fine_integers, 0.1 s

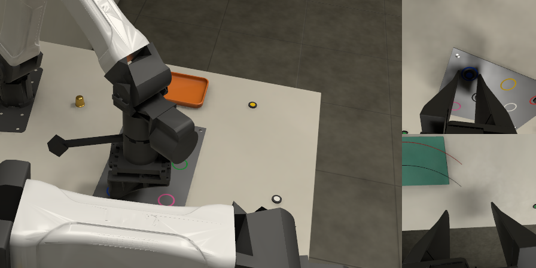R 399 -295 128, -4 6 -100, 2 100 6, 75. L 278 65 14, 0 1 -100, 1 100 1, 33. Camera 359 -603 804, 6 71 -70, 100 -1 8
39920,-29536,12771,-233,-30951,-903,7500,27848,6534,1404,153,31394,110,3306

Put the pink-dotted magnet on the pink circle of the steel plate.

39916,-29520,12764,-226,-30948,-903,7500,27947,6459,1738,148,31363,65,3308
